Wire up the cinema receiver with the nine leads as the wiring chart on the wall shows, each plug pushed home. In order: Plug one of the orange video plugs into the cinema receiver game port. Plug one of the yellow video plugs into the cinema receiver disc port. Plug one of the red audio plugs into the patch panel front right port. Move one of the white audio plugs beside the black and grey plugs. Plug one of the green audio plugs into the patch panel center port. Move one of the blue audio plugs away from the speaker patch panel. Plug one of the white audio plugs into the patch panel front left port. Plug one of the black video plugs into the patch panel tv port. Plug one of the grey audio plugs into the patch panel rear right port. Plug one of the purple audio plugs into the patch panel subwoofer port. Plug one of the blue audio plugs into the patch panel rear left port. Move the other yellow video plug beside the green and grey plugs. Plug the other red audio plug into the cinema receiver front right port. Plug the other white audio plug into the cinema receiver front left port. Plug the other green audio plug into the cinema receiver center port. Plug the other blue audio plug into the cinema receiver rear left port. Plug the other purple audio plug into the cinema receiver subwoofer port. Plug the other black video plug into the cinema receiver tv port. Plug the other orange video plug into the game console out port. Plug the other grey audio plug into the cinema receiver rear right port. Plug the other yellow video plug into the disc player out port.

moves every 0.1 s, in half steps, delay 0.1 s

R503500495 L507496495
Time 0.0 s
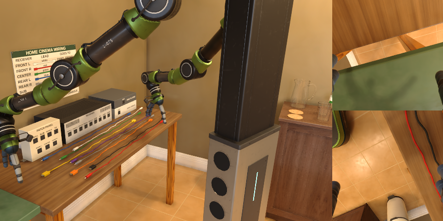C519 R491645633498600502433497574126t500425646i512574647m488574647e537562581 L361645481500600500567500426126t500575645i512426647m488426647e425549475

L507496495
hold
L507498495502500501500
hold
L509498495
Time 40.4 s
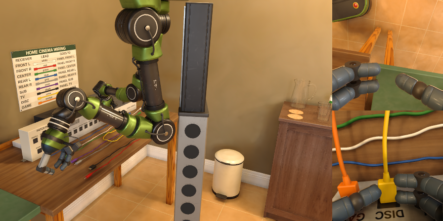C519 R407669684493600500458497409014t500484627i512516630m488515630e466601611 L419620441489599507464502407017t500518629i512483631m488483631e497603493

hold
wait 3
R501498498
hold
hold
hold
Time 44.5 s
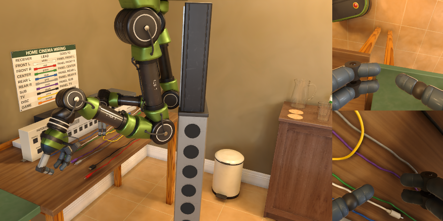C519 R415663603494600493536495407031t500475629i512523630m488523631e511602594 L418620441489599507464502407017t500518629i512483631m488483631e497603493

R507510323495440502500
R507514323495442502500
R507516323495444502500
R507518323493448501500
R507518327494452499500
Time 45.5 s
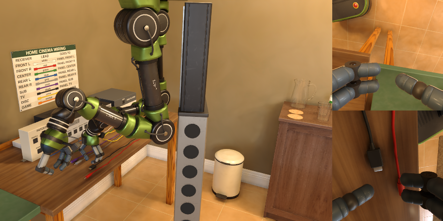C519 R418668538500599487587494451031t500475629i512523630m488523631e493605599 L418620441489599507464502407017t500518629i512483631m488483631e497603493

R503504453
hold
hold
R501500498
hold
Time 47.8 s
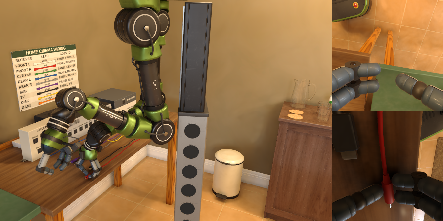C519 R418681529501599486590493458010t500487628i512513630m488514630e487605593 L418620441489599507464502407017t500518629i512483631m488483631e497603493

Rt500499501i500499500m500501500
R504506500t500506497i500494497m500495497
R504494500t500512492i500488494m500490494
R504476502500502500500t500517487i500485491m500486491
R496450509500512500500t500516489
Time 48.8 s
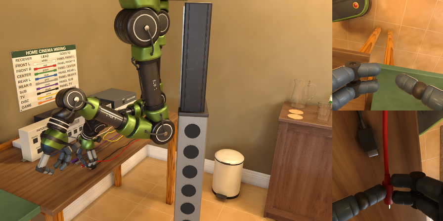C519 R412669536498599485578492439005t500490626i512512630m488511630e488605594 L418620441489599507464502407017t500518629i512483631m488483631e497603493

R427484589501572498500t500515490i500484490m500487492
R429492590501572498500m500486491
R431494589500572500500
R432496587502572501500
R433496585502572501500
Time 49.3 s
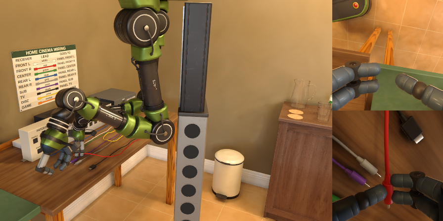C519 R398666553493599486540490409004t500490626i512511630m488511630e483605590 L418620441489599507464502407017t500518629i512483631m488483631e497603493

R431498586503572499500
R427498589501572498500t500513493i500485491m500487492
R423498592500572500500t500512493
R421502592500568500500t500510494i500487492m500489493
R420506590500564500500t500511494i500486492
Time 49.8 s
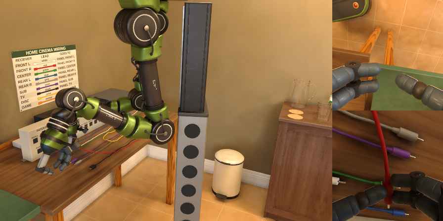C519 R383666570488599491492490401004t500490627i512511630m488511630e471603587 L418620441489599507464502407017t500518629i512483631m488483631e497603493

R425514579500550500500
R432520565502538501500
R447522548t500513492i500485490m500487492
R463520531t500515490i500483489m500486491
R478514518500504500500
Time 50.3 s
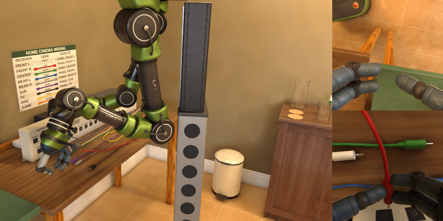C519 R369670584486599495464491407004t500490627i512511630m488511630e455599586 L418620441489599507464502407017t500518629i512483631m488483631e497603493

Rt500512493i500486491m500488492
Rt500509496i500488493m500490494
Ri500488492
hold
hold
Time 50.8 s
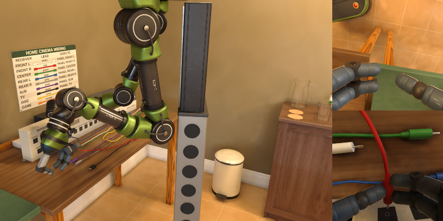C519 R367671585486599495463491408004t500489628i512511630m488511630e451598586 L418620441489599507464502407017t500518629i512483631m488483631e497603494

hold
R499498502
R496498504501502498500
R492498507
R489498508500502496500
R489498508
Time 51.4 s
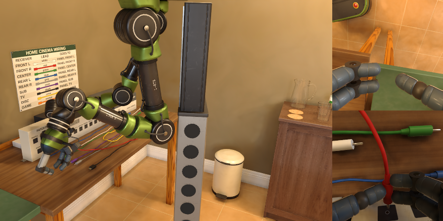C519 R366671586487599496462491408004t500489628i512511630m488511630e450597586 L418620441489599507464502407017t500518629i512483631m488483631e497603493

R489498508
R489498508
R489498508
R490500506
R490500506
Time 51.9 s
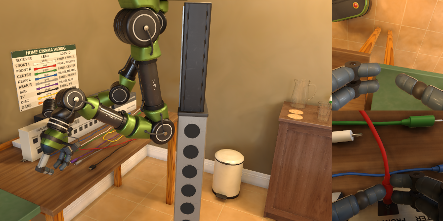C519 R363671587489599496462492408004t500489628i512511630m488511630e446596586 L418620441489599507464502407017t500518629i512483631m488483631e497603493

R488498507t500511494i500487492
R487498509t500512493i500486491m500488493
R485498508t500514491i500485490m500487492
R485498508t500515490i500484489m500486491
R482498509
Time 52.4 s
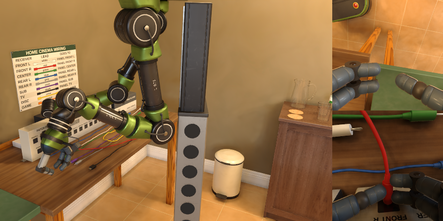C519 R362672588489599496462492408004t500490627i512511630m488511630e444594587 L418620441489599507464502407017t500518629i512483631m488483631e497603493

R481496511t500514491i500483489
R479496512
R479498512
R484496510
R488496505t500515489i500485491
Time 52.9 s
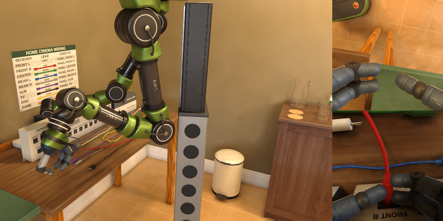C519 R360672589489599496462492408003t500491626i512511630m488511630e442593587 L418620441489599507464502407017t500518629i512483631m488483631e497603493

R494496504
R497496501
R500496500
hold
hold
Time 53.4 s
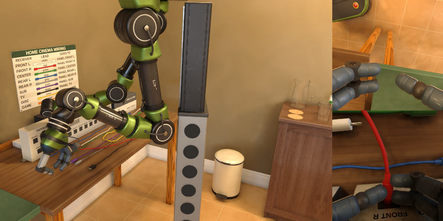C519 R360672589489599496462492408003t500491626i512511630m488511630e443594587 L418620441489599507464502407017t500518629i512483631m488483631e497603493

hold
hold
R502498501
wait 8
Rt500508495i500491495m500492495
Rt500501500i500499500m500499500
Rt500499500i500501500m500501500
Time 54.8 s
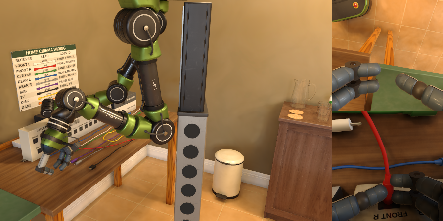C519 R361672589488599496462492408003t500491626i512511630m488511630e444594587 L418620441489599507464502407017t500518629i512483631m488483631e497603494

Rt500497500i500502500m500503500
Rt500497499i500503499m500504499
Rt500492500i500507499m500508499
Rt500491502i500508499m500506500
Rt500493503i500505500
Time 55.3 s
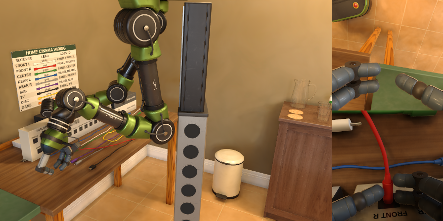C519 R361671589488599496462492408013t500486626i512515630m488516630e444594587 L418620441489599507464502407017t500518629i512483631m488483631e497603493

hold
hold
R505494498
R512480495
R521464490500496500500
R531448486500486500500
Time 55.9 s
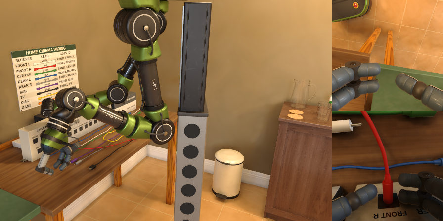C519 R361671588488599496462492408024t500479629i512520630m488520630e444594587 L418620441489599507464502407017t500518629i512483631m488483631e497603494

R542438483500470500500
R550432480500454500500
R553430479502440501500
R554432480502430501500
R554434482502426501500
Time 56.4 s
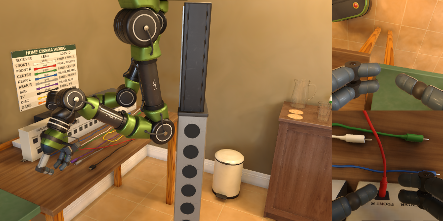C519 R368659585489599493482491402024t500479629i512520630m488520630e456600587 L418620441489599507464502407017t500518629i512483631m488483631e497603494

R550438485500424500500
R548440484500424500500
R548442484502424501500
R548442484502424501500
R548440484502424501500
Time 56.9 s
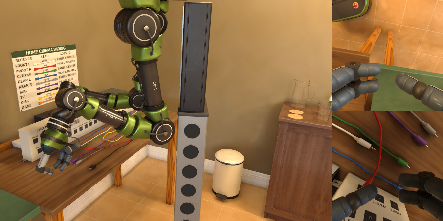C519 R378647581494599489533492406024t500479629i512520630m488520630e471603589 L418620441489599507464502407017t500518629i512483631m488483631e497603493

R548440484502426501500
R548440484500428500500
R548442484500432500500
R547446486500440500500
R544456488500450500500
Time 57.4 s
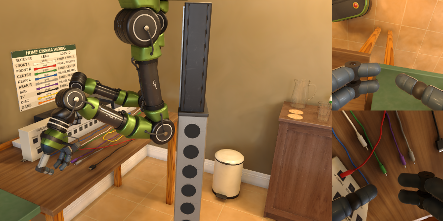C519 R387635578499599488574493433024t500479629i512520630m488520630e481605591 L418620441489599507464502407017t500518629i512483631m488483631e497603493

R537472494500462500500
R528488498500474500500
R517496502
hold
hold
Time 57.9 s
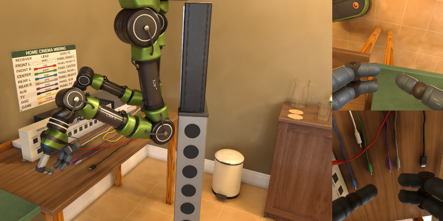C519 R394630576502599489589493454024t500479629i512520630m488520630e487605593 L418620441489599507464502407017t500518629i512483631m488483631e497603493

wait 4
R504498502
hold
R504500502
hold
hold
B502500501
B509502502
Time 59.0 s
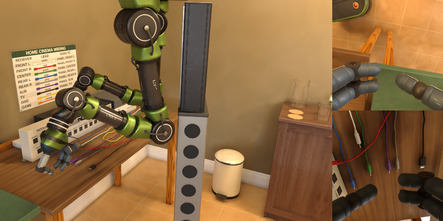C519 R394630577502599489589493455024t500479629i512520630m488520630e487605593 L418620441489599507464502407017t500518629i512483631m488483631e497603493

B514503503
B512502502
hold
hold
hold
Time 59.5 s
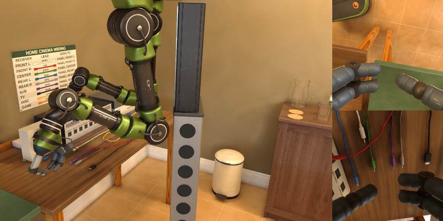C519 R388631575503599489589493456024t500479629i512520630m488520630e482605592 L413620440489599507464502407017t500518629i512483631m488483631e493603493

hold
hold
hold
hold
hold
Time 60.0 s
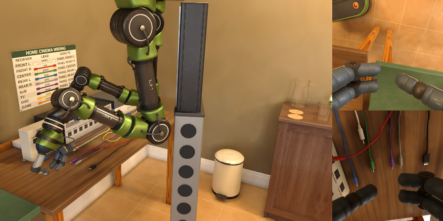C519 R390630576502599489589493456024t500479629i512520630m488520630e483605592 L415620440488599506464502407017t500518629i512483631m488483631e493603493

hold
hold
R500508513
R493524528
R488546543500498500500
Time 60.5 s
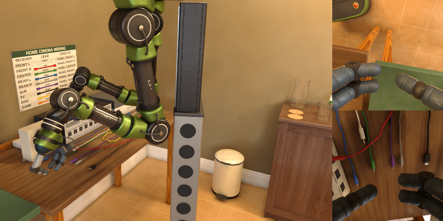C519 R390630576502599489589493456024t500479629i512520630m488520630e483605592 L414620440489599506464502407017t500518629i512483631m488483631e493603493

R485566553497496501500
R485590557
R485608557496496503500
R487618554498496504500
R489620548498494504500
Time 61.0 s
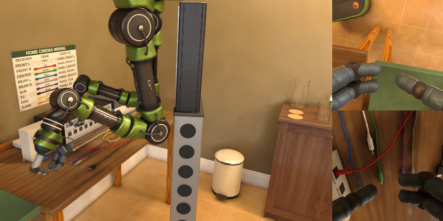C519 R386644585502599487590492458024t500479629i512520630m488520630e485605593 L414620440489599506464502407017t500518629i512483631m488483631e493603493

R491610540
R493596532499496502500
R495576524499498502500
R496556516
R499534511
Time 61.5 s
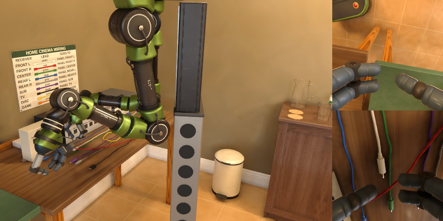C519 R384665593502599486592492460024t500479629i512520630m488520630e485605592 L414620440489599506464502407017t500518629i512483631m488483631e493603493

hold
hold
hold
hold
R503516499500498500500t500501500i500499500m500499500
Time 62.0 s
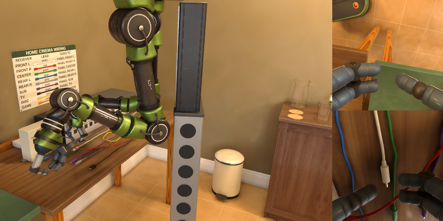C519 R383669595502599486592493460024t500479629i512520630m488520630e485605592 L414620440489599506464502407017t500518629i512483631m488483631e493603493

R500532500t500508496i500494498m500494498
R500542500t500502500i500499500m500499500
R500544500499498502500t500508496i500493497m500493497
R502538501t500498502i500501501m500501501
R500532500t500504499i500496499m500496499
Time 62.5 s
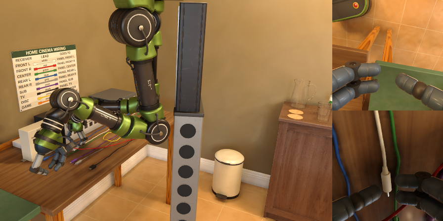C519 R383676594502599486592493462013t500485627i512516629m488515629e484605592 L414620440489599506464502407017t500518629i512483631m488483631e493603493

R494520504t500496503i500502502m500502502
R488510507
R482502509
R482500509
R488502505m500501500
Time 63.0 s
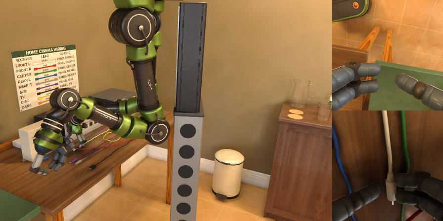C519 R381679595501599486592493462017t500482629i512517630m488516631e481605592 L414620440489599506464502407017t500518629i512483631m488483631e493603493

R497506501
R503508499
R505508498
hold
hold
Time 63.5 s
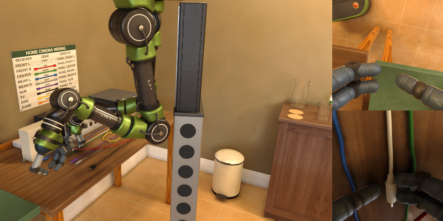C519 R380680596501599486592494462018t500482629i512517630m488517631e480605592 L414620440489599506464502407017t500518629i512483631m488483631e493603493

Rt500500501
hold
hold
R505508498t500504501i500495500m500495500
hold
